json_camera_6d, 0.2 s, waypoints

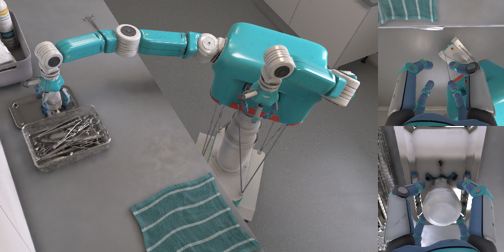R -506 -100 1362, -22 61 76, 23 -72 65, 80, tips 0 -47 123, 47 0 123, 0 47 123, -47 0 123. L 207 -43 1139, -13 59 80, -95 -31 7, 46, tips 0 30 123, 30 0 123, 0 -30 123, -30 0 123. Camera 2030, 13 -59 -80
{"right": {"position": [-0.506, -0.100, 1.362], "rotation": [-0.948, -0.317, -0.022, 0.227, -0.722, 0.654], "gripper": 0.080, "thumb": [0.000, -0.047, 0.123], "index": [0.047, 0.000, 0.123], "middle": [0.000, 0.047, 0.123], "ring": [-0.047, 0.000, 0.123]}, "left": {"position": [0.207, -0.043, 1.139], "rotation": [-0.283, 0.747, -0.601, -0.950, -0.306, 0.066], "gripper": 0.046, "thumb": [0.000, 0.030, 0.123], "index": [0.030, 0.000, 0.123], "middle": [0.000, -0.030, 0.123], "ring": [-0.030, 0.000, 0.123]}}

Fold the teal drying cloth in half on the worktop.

{"right": {"position": [-0.501, -0.115, 1.339], "rotation": [-0.950, -0.310, -0.023, 0.221, -0.724, 0.654], "gripper": 0.057, "thumb": [0.000, -0.035, 0.123], "index": [0.035, 0.000, 0.123], "middle": [0.000, 0.035, 0.123], "ring": [-0.035, 0.000, 0.123]}, "left": {"position": [0.201, -0.033, 1.143], "rotation": [-0.354, 0.711, -0.607, -0.924, -0.364, 0.113], "gripper": 0.046, "thumb": [0.000, 0.029, 0.123], "index": [0.030, 0.000, 0.123], "middle": [0.000, -0.030, 0.123], "ring": [-0.030, 0.000, 0.123]}}
